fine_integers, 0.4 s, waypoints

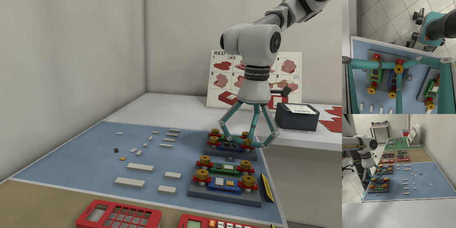R 226 -298 13, -1 -4 -100, 31 95 -4, 20, tips 0 -16 167, 14 8 167, -14 8 166. Base. Camera 308 315 298, 21 -93 -30, -97 -22 2
22572,-29784,1291,4924,31006,-661,2004,0,-1640,16679,1420,841,16672,-1421,811,16599,0,0,0

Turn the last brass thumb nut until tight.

22615,-29799,1280,-2087,31381,-657,2446,0,-1925,16698,1617,984,16729,-1573,875,16613,-3,5,1
